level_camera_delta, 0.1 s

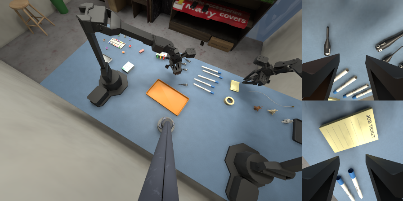R 604 559 357, -28 94 19, -62 -3 -79, 29. L 178 550 420, 42 91 1, -8 3 100, 29. Camera 642, 0 93 36, 100 0 0

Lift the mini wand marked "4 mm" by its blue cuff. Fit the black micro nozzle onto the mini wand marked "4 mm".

R477514530503490501500 L504505492502508495501
